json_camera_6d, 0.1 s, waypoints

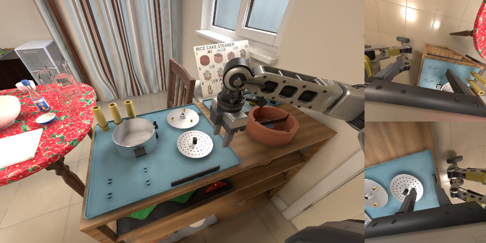R 125 51 466, 0 76 65, 32 62 -72, 46. L -332 93 207, 0 77 64, -33 -61 72, 110. Base. Head -22 40. Camera 478, 0 -76 -65
{"right": {"position": [0.125, 0.051, 0.466], "rotation": [0.948, -0.207, 0.242, 0.318, 0.619, -0.718], "gripper": 0.046}, "left": {"position": [-0.332, 0.093, 0.207], "rotation": [-0.945, 0.209, -0.249, -0.326, -0.609, 0.723], "gripper": 0.110}, "base": [0.000, 0.000, 0.000], "head": [-0.376, 0.704]}

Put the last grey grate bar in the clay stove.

{"right": {"position": [0.075, 0.077, 0.436], "rotation": [0.947, -0.203, 0.248, 0.320, 0.615, -0.720], "gripper": 0.045}, "left": {"position": [-0.331, 0.092, 0.208], "rotation": [-0.948, 0.206, -0.243, -0.319, -0.615, 0.721], "gripper": 0.110}, "base": [0.000, 0.000, 0.000], "head": [-0.375, 0.703]}
